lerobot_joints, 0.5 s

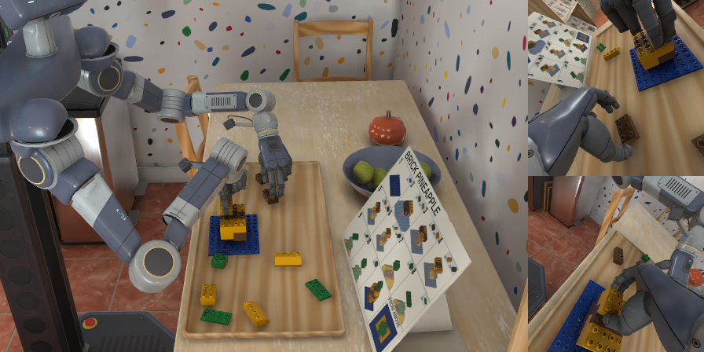R joints 26 53 -70 96 74 -78 -34, 406 24 831, -1 0 -100, -3 100 0, 41, tips 15 18 124, 24 74 125, 6 74 125, -11 43 56, -22 42 51. L joints 46 53 -68 79 77 -76 -50, 522 161 789, 0 0 -100, -33 94 0, 67, tips 15 -6 124, 24 -88 125, 6 -88 125, -10 -40 66, -21 -39 59. Torso joints 494. Base. Camera 512 -1270 1734, 0 84 -54, 100 -1 -2
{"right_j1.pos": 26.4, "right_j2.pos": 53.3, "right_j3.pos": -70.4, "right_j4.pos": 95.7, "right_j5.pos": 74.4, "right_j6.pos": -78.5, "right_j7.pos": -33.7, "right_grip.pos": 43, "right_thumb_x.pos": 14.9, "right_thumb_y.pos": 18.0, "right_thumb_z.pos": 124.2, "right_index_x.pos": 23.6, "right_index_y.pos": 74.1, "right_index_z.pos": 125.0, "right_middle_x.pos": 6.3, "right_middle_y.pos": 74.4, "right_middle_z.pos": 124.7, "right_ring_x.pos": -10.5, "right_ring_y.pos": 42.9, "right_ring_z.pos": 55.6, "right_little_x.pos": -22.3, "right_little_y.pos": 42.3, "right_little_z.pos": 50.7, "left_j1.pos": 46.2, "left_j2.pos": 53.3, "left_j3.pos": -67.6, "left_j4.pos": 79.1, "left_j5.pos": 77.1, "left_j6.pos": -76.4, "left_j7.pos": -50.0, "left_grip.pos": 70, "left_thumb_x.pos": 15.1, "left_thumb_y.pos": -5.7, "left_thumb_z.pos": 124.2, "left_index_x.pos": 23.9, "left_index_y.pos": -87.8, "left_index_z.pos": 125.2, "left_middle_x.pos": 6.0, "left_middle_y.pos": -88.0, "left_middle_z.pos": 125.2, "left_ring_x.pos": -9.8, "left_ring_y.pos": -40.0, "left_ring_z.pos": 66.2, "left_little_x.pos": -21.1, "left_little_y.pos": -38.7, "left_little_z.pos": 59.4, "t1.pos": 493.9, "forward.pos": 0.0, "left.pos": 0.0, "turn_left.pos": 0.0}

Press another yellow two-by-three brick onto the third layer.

{"right_j1.pos": 26.5, "right_j2.pos": 53.4, "right_j3.pos": -70.8, "right_j4.pos": 95.7, "right_j5.pos": 74.6, "right_j6.pos": -78.2, "right_j7.pos": -33.7, "right_grip.pos": 28, "right_thumb_x.pos": 15.9, "right_thumb_y.pos": 29.1, "right_thumb_z.pos": 122.2, "right_index_x.pos": 23.6, "right_index_y.pos": 69.2, "right_index_z.pos": 124.1, "right_middle_x.pos": 6.3, "right_middle_y.pos": 69.5, "right_middle_z.pos": 123.8, "right_ring_x.pos": -10.7, "right_ring_y.pos": 42.8, "right_ring_z.pos": 55.5, "right_little_x.pos": -21.7, "right_little_y.pos": 41.9, "right_little_z.pos": 50.8, "left_j1.pos": 46.5, "left_j2.pos": 51.1, "left_j3.pos": -68.4, "left_j4.pos": 77.8, "left_j5.pos": 75.8, "left_j6.pos": -74.9, "left_j7.pos": -52.2, "left_grip.pos": 59, "left_thumb_x.pos": 15.1, "left_thumb_y.pos": -11.7, "left_thumb_z.pos": 124.2, "left_index_x.pos": 23.9, "left_index_y.pos": -81.8, "left_index_z.pos": 125.2, "left_middle_x.pos": 6.0, "left_middle_y.pos": -83.0, "left_middle_z.pos": 125.2, "left_ring_x.pos": -10.7, "left_ring_y.pos": -40.2, "left_ring_z.pos": 65.8, "left_little_x.pos": -20.7, "left_little_y.pos": -38.6, "left_little_z.pos": 59.3, "t1.pos": 494.1, "forward.pos": 0.0, "left.pos": 0.0, "turn_left.pos": 0.0}
